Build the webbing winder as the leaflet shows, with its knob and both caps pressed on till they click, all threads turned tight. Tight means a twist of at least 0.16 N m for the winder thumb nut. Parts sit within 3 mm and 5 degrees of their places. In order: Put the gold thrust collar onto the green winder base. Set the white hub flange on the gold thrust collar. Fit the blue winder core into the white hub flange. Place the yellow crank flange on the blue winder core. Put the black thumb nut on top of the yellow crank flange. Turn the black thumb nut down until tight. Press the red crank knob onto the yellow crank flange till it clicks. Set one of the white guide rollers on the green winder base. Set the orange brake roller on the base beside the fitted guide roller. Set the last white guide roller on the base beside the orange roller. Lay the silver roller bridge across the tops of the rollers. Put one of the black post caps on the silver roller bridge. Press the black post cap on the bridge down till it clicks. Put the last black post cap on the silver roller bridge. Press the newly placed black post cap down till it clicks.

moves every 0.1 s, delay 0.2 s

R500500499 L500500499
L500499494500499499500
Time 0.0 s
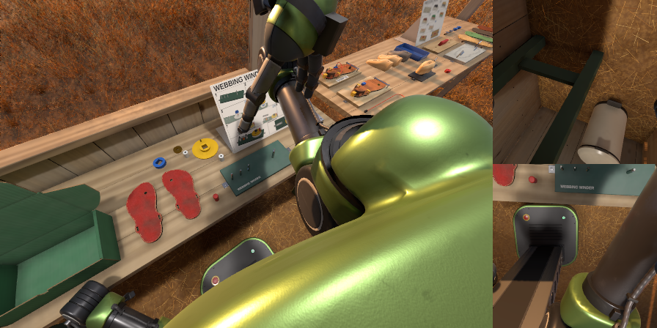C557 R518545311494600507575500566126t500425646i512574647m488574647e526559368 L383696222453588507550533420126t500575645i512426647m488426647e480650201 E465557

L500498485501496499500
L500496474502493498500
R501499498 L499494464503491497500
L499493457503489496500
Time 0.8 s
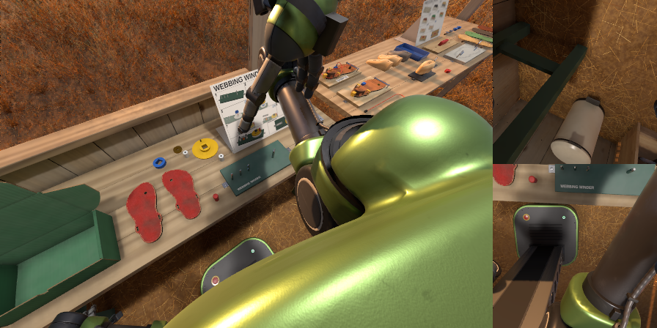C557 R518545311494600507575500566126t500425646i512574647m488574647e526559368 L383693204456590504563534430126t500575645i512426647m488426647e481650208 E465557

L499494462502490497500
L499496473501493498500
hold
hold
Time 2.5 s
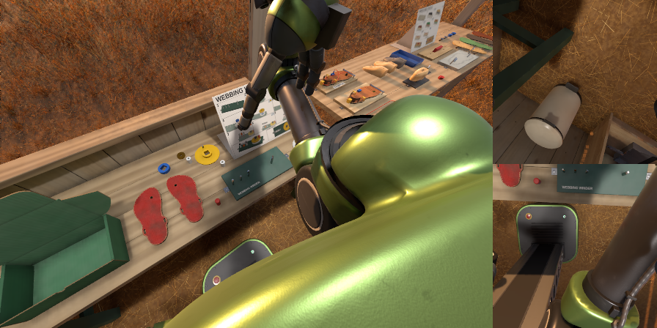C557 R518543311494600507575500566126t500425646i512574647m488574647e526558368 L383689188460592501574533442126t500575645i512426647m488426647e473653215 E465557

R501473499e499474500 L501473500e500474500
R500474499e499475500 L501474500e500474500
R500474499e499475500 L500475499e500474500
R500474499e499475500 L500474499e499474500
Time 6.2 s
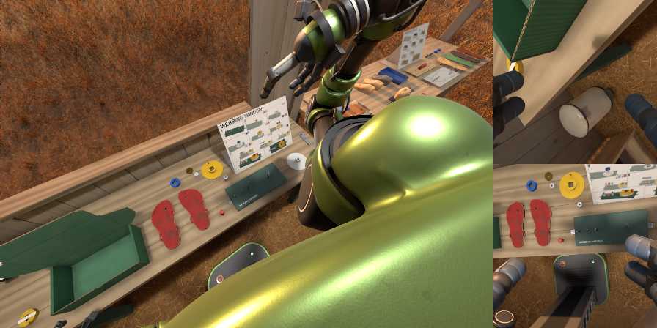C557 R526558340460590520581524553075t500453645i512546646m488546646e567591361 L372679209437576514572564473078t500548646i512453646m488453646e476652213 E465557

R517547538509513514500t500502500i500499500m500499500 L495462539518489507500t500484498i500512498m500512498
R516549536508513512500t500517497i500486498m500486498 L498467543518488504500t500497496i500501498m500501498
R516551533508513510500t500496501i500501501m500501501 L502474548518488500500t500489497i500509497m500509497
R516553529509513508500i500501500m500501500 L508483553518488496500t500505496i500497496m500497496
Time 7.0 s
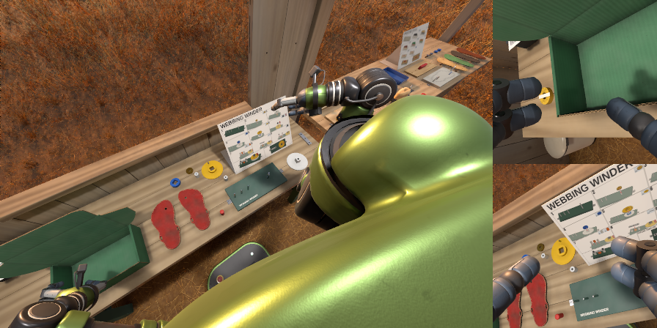C557 R536592365448569550585539534058t500462646i512537646m488537646e567640320 L372660242426564521568570522048t500532636i512467637m488467637e474652206 E465557

R516561504507511494500 L538504553512491489500t500512501i500492500m500492500
R518561499507510491500 L542504550513491489500
R520560495506510490500 L544504548513491490500i500494500m500494500
R523559491505509488500 L547502546514491490500
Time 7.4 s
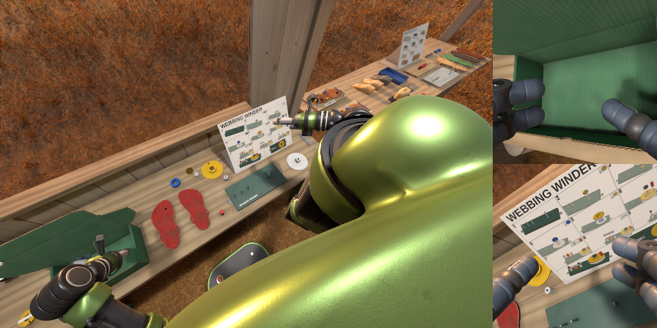C557 R542614369458566563591533525059t500461646i512538646m488538646e556651297 L384661262432570522572557541046t500531634i512468636m488468636e472652199 E465557

R524558488504508488500 L548501544515491490500
R526557486504508487500 L549499542516491489500
R525555486504507487500 L548498541517490489500
R524552486504507488500 L546497541518490488500
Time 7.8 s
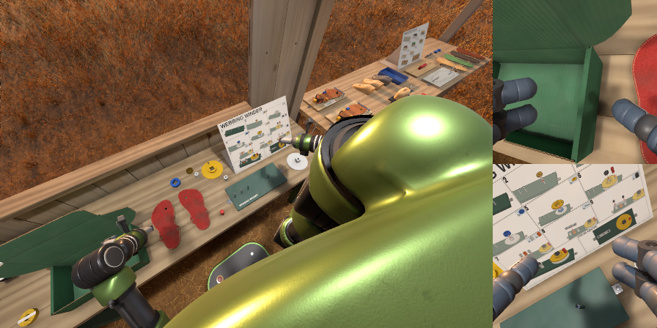C557 R550635367474566571597520517059t500461646i512538646m488538646e545654277 L400661278438574526571540557056t500537635i512464636m488464636e469651193 E465557

R521548488503506489500 L543497541518491489500
R517540490503506491500 L535497542517492490500
R513532493502505492500 L527497542516493491500
R508520495 L517498539513494492500
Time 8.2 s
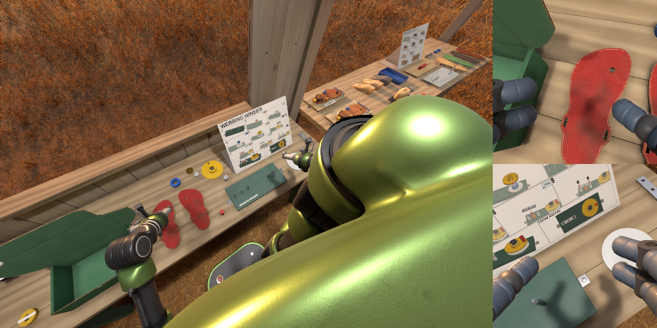C557 R558653363489565575599506510059t500461646i512538646m488538646e534653263 L416660293444575534568518571056t500537635i512464636m488464636e463651189 E465557

L510498533510496494500
L505498522
hold
hold
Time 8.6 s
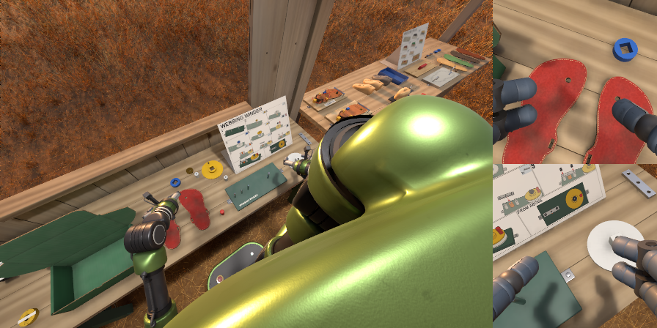C557 R561660362495564577600500507059t500461646i512538646m488538646e529652258 L422660307448575541563502577056t500537635i512464636m488464636e459652193 E465557

L500500499501500500500
hold
hold
hold
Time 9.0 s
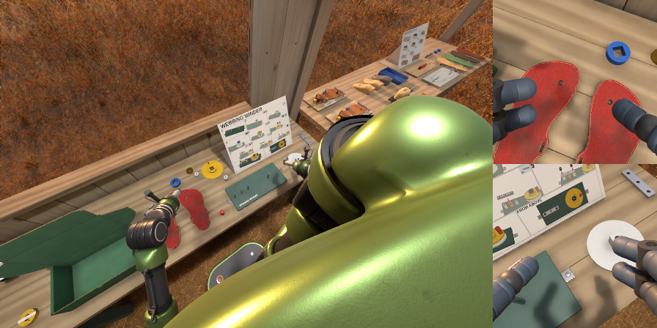C557 R561660362495564576600500506059t500461646i512538646m488538646e529652258 L422659308448574542563500578056t500537635i512464636m488464636e458653194 E465557

hold
hold
L500499498
hold
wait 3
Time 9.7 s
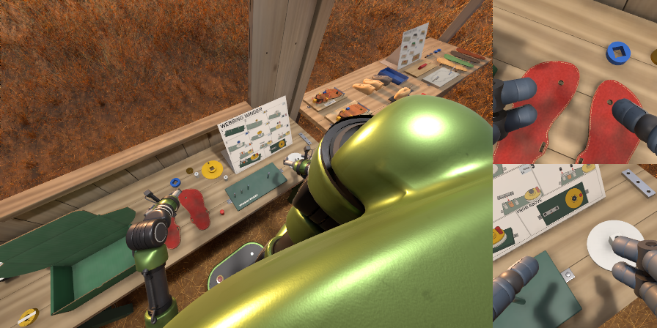C557 R561659362495564576600500506059t500461646i512538646m488538646e529652258 L422660308448574542563500578056t500537635i512464636m488464636e458653194 E465557

Lt500505504i500495504m500495504
Lt500518510i500483510m500483510
Lt500527511i500471511m500471511
Lt500532507i500473508m500473508
Lt500522502i500478502m500478502
Lt500512499
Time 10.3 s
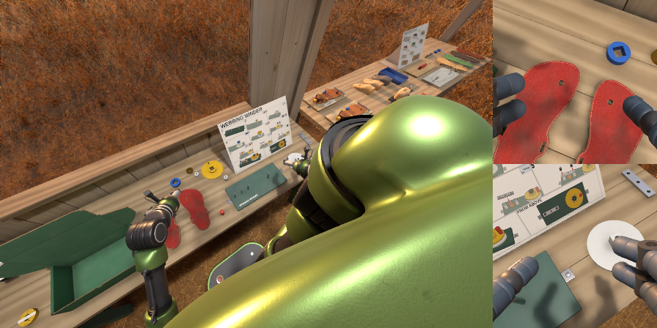C557 R561659362495564576600500506059t500461646i512538646m488538646e529652258 L422659308448574542563500578087t500552644i512448645m488448645e458653194 E465557

hold
hold
B500499499
B497494490
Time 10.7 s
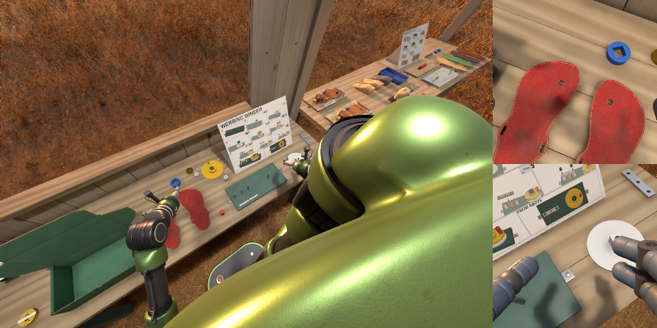C557 R561659362495564576600500506059t500461646i512538646m488538646e529652258 L422659308448574542563500578126t500575645i512426647m488426647e458653194 E465557

B491485474
B484474456
B478466443
B476461435
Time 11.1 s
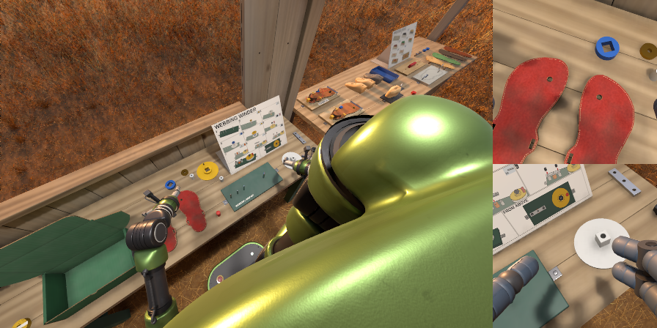C557 R562659362496564576600499506059t500461646i512538646m488538646e530652258 L423660308449575543563499578126t500575645i512426647m488426647e460653193 E465557

B476462435
B478466441
B483473454
B490483470
